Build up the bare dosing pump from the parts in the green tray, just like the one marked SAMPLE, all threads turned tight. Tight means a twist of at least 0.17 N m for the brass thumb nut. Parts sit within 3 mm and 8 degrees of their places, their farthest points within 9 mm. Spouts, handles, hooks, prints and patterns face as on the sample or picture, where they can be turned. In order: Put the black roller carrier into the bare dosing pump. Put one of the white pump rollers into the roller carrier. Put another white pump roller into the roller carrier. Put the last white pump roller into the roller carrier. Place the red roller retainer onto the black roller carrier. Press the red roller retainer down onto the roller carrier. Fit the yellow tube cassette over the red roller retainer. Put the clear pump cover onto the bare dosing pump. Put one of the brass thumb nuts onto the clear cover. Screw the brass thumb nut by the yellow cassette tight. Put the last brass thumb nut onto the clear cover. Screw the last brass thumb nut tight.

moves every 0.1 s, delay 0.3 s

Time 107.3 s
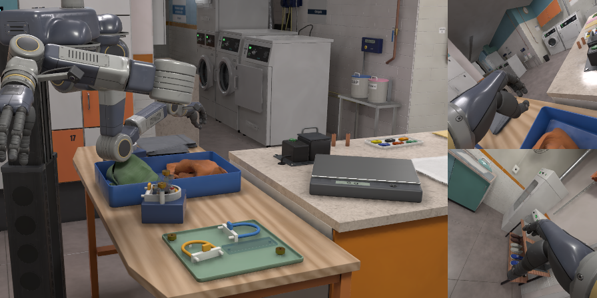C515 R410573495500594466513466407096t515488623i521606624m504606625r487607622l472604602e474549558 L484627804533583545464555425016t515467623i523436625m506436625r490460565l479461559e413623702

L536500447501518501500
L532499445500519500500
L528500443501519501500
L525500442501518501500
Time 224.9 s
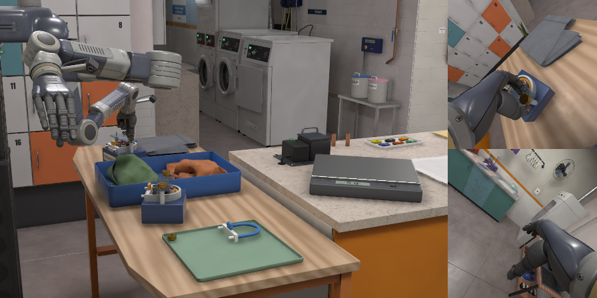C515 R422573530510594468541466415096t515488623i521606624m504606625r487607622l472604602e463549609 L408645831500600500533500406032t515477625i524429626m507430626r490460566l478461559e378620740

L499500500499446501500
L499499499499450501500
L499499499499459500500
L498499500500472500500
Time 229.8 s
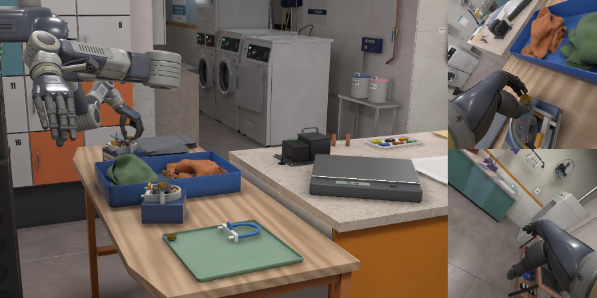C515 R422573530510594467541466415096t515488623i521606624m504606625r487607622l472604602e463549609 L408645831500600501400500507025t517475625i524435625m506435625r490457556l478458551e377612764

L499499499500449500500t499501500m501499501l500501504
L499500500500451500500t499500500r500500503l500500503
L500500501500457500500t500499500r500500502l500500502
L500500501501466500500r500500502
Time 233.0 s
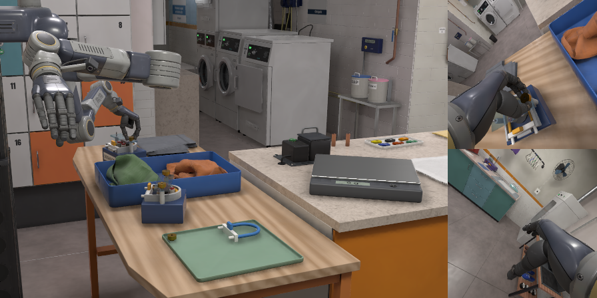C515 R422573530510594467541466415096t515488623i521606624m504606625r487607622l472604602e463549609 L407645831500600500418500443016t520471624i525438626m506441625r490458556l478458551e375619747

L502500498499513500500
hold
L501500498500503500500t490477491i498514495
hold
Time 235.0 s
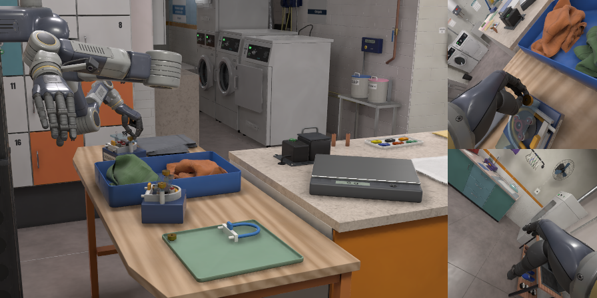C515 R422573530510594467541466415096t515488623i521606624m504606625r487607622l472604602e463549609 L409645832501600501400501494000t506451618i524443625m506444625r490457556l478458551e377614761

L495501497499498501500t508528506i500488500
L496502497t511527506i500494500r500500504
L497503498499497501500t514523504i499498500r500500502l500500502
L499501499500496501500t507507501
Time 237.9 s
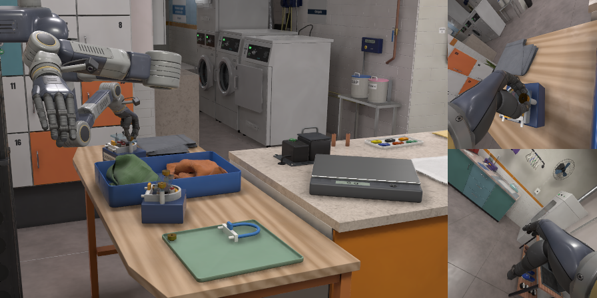C515 R422573530510594468541466415096t515488623i521606624m504606625r487607622l472604602e463549609 L408645830499600499455499411018t517469624i523438624m506436624r490460561l479460556e373621739

L499500500500512500500
Lt490482494r500499498l500499498
hold
hold
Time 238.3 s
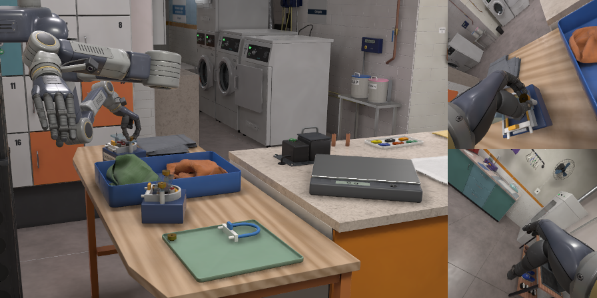C515 R422573530510594468541466415096t515488623i521606624m504606625r487607622l472604602e463549609 L408645830500600499425499434016t522469624i523437624m506438624r490460558l479459553e374620745

L499500501500497499500t494491498i499503500m500504499
L500499501500494499500t501500500i500499500m500501500r500500501l500500501
L500499500500495500500t500501500i500498500m500499500
L499499500500497500500t500502500i500497500m500497500
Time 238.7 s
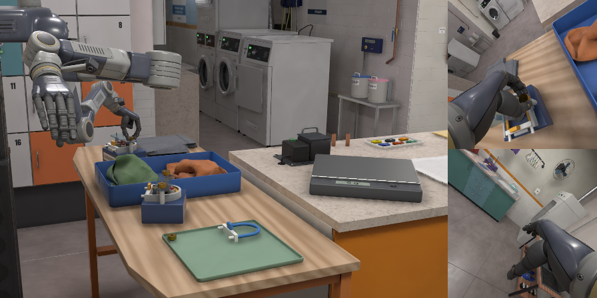C515 R422573530510594468541466415096t515488623i521606624m504606625r487607622l472604602e463549609 L408645830499600499422499438016t522469624i524439624m506437624r490459557l479459551e374620746

L499499500500498500500t500503500i500496500m500496500
L499498500t498505500i500495500m500495500r500500502l500501501
L499492500t495505500i500495501l500500503
L499486500t494503500i500496501m501497501r500501506l500502505
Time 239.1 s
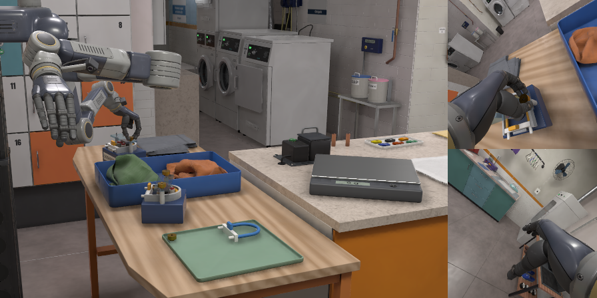C515 R422573530510594468541466415096t515488623i521606624m504606625r487607622l472604602e463549609 L408645830500600499426499433019t522471624i524437624m506436624r491459557l478459552e374620744

L499483500500499500500l500501503e508498504
L499484500t497501500r499500504
L499490500i500499500m500499500r499500502l500500502
Lr500500502
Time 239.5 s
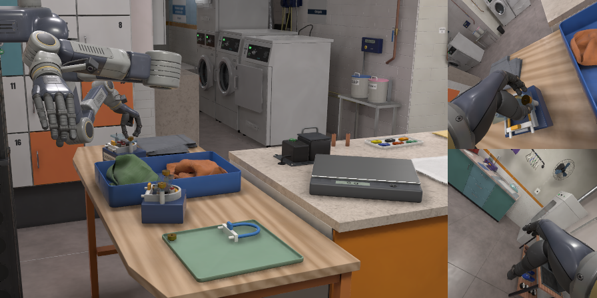C515 R422573530510594468541466415096t515488623i521606624m504606625r487607622l472604602e463549609 L408642830500600500427500432031t518476624i524431625m506431625r491459560l478459555e375620745

hold
Lr500500501l501500501
L500498499t500499500l501501501
L503492498500501500500t500493499i499503500m500503499
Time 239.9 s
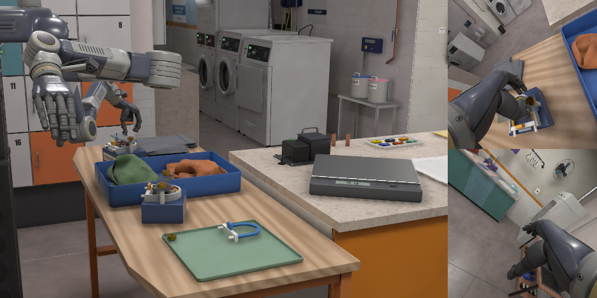C515 R422573530510594468541466415096t515488623i521606624m504606625r487607622l472604602e463549609 L408638830500600499427499431033t515477624i524429625m506429625r490460565l478460558e377619746

L508486494501503500500t500498500i500502500m500503500
L522484484503507499500t500492498i499504499m500504499r500500499l500500499
L537485473505511497500t500501500i501500500m500499500r500499500l500499500
L546488463508513494500i500500501m500499500r500500501l500500501
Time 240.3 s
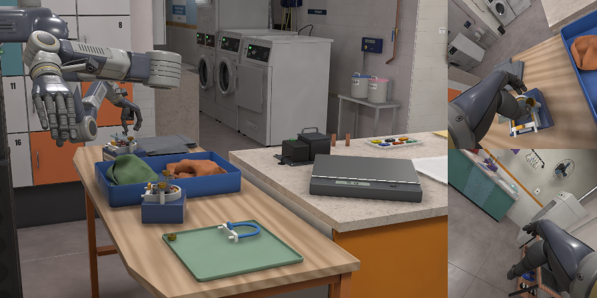C515 R422573530510594467541466415096t515488623i521606624m504606625r487607622l472604602e463549609 L409635829500600500427500432028t515474624i524431625m506431625r490460566l479461559e377619747

L549491458512514490500i500499501m500499501r500500501l500500501
L548493455515515486500
L546495453516515483500
L543497452515515482500
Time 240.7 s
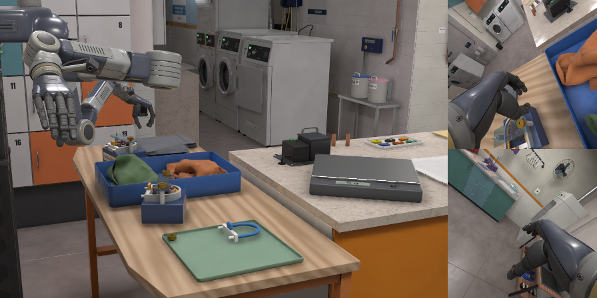C515 R422573530510594467541466415096t515488623i521606624m504606625r487607622l472604602e463549609 L426630817507599510417511446027t515473624i524432626m506431625r490460566l479461560e375620741

L541498451513515482500
L540499449510515484500
L538499448506515487500
L536499447502515492500
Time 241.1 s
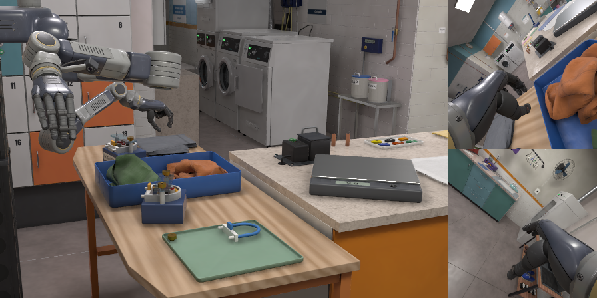C515 R422573530510594468541466415096t515488623i521606624m504606625r487607622l472604602e463549609 L447627797534590527414541471028t515474624i524432626m506431625r490460567l478461560e360623728

L534499446499515496500
L530499443498515499500
L526499441498514499500
L522499440498514499500
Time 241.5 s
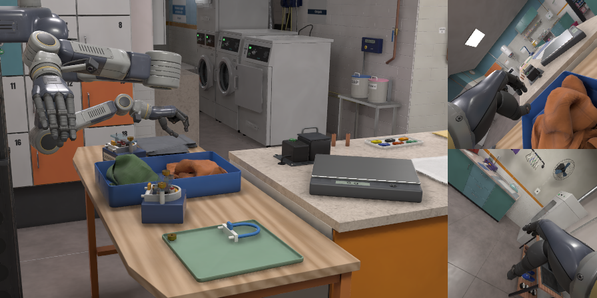C515 R422573530510594468541466415096t515488623i521606624m504606625r487607622l472604602e463549609 L465627773554581523417556494028t515474624i524432626m506431625r490460567l478461560e351622725

L519499438498514499500
L515499437498514500500
L511500436498514500500
L506501436498514500500
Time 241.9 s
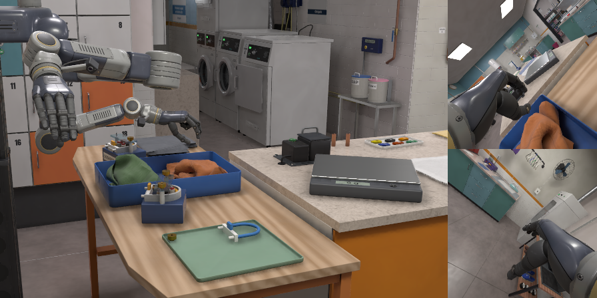C515 R422573530510594468541466415096t515488623i521606624m504606625r487607622l472604602e463549609 L476626746558581509418557510028t515474624i524432626m506431625r490460567l478461560e354623728

L503501435498514502500
L500502435499513507500
L498503435501513512500
L495505435503513517500
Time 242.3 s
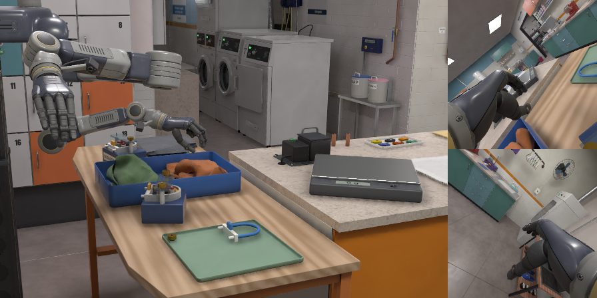C515 R422573530510594468541466415096t515488623i521606624m504606625r487607622l472604602e463549609 L481627717557582494422557526028t515474624i524432626m506431625r490460567l478461560e357623730

L492507435505513521500
L490511436507512522500
L487514437508512520500
L485520441508512517500
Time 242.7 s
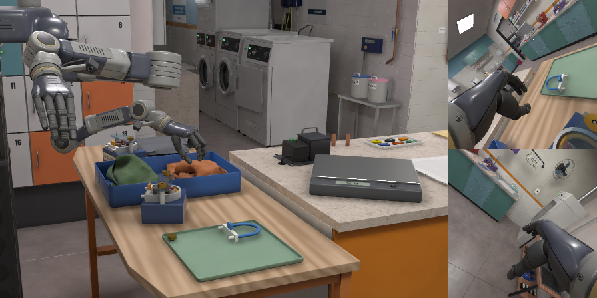C515 R422573530510594468541466415096t515488623i521606624m504606625r487607622l472604602e463549609 L480629691541590487419543540028t515474624i524432626m506431625r490460567l478461560e369622730

L484526445507511514500
L484531454505509509500
L485534463503507505500
L488537473501505502500
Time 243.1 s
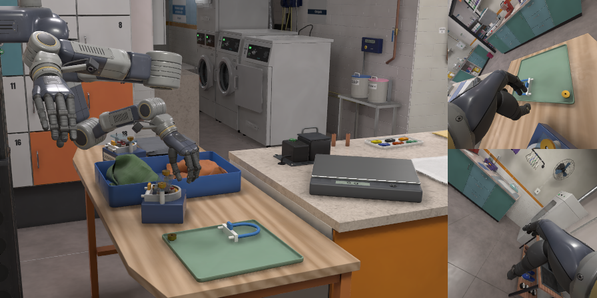C515 R422573529510594468541466415096t515488623i521606624m504606625r487607622l472604602e463549609 L473638661508600496421509560028t515474624i524432626m506431625r490460567l478461560e389617724

L492536481500503501500
L494533489500502500500
L496529494
L498524498
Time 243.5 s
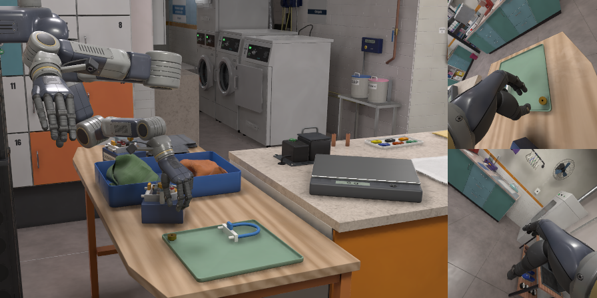C515 R422573530510594468541466415096t515488623i521606624m504606625r487607622l472604602e463549609 L467654646500600501426499568028t515474624i524432626m506431625r490460567l478461560e393614718

L498518499
L498511500
L499507501
hold
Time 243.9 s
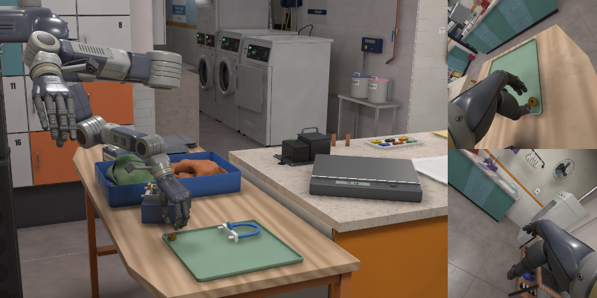C515 R422573530510594468541466415096t515488623i521606624m504606625r487607622l472604602e463549609 L466666643500600501427499569028t515474624i524432626m506431625r490460567l478461560e393614717

L499500501
hold
L499499501500501500500
hold
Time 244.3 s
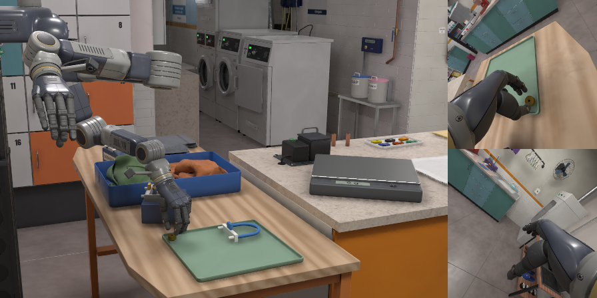C515 R422573530510594468541466415096t515488623i521606624m504606625r487607622l472604602e463549609 L466669643500600501427500569028t515474624i524432626m506431625r490460567l478461560e392614717

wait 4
L499498501
hold
hold
hold
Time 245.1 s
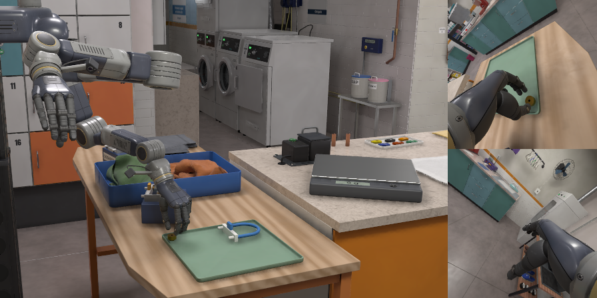C515 R422573530510594468541466415096t515488623i521606624m504606625r487607622l472604602e463549609 L466668643500600501428499569028t515474624i524432626m506431625r490460567l478461560e393614717

L497503501
L496507501
L497509501
L498508501
L499508501
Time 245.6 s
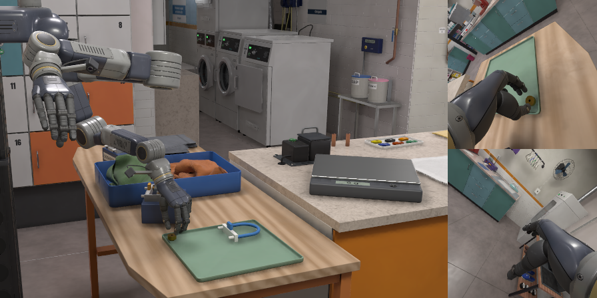C515 R422573530510594468541466415096t515488623i521606624m504606625r487607622l472604602e463549609 L466669643500600501428499569028t515474624i524432626m506431625r490460567l478461560e392614717

L499506500
L499502500
L499500501
hold
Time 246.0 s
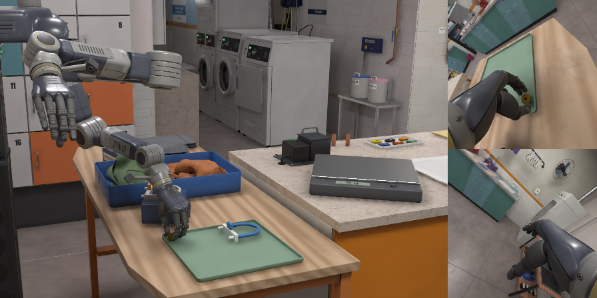C515 R422573530510594468541466415096t515488623i521606624m504606625r487607622l472604602e463549609 L465673644500600501428499569028t515474624i524432626m506431625r490460567l478461560e392614717

hold
Lt500497501i500506500m500505500
Lt500490501m500511500
Lt500493500i500507499m500506499
Lt500498499i500503499m500501499
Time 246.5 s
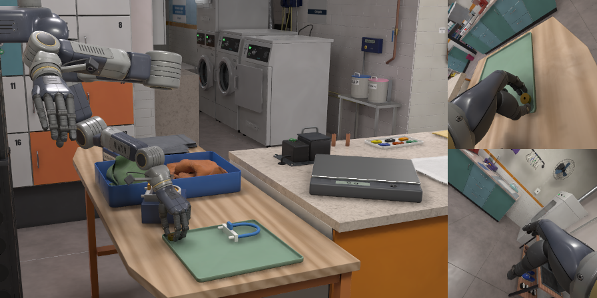C515 R422573530510594468541466415096t515488623i521606624m504606625r487607622l472604602e463549609 L465674643500600501428499569027t515474624i524432626m506432625r490460567l478461560e392614717

Lt501493497i499505498m500502498r500500499l500500499
Lt501487496i499507498m500504498r500500497l501500497
Lt502484496i499508498m500506498
L499496500t501487497m500505498r500500497l501499497
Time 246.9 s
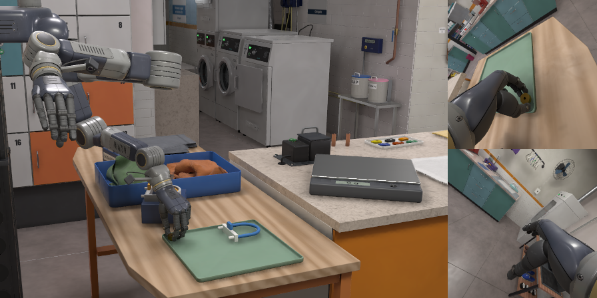C515 R422573530510594468541466415096t515488623i521606624m504606625r487607622l472604602e463549609 L465674643500600501428499569021t515472625i524436626m506437625r490460566l478461560e392614717

L499493500t502488497r500500497l501500497
L499490501r500500497l500500498
L499486501r500500497l500500498
L499469502500499500500
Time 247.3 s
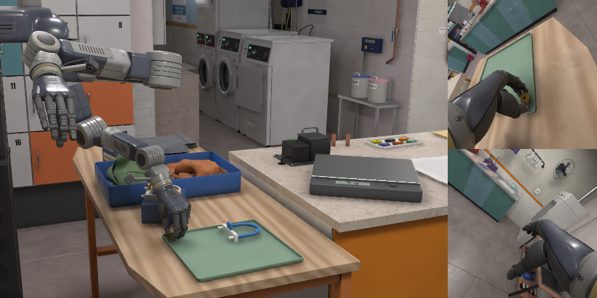C515 R422573530510594468541466415096t515488623i521606624m504606625r487607622l472604602e463549609 L465673643500600501428499569019t515470624i525436626m507437625r490460563l479460556e392614717

L501452506500497500500t502487497r500499497l500499498
L504443517499493499500t502486496i498509497m499505498l500499498
L507442528499489499500r500499498l500499498
L511449541498484497500t503486496r500499498
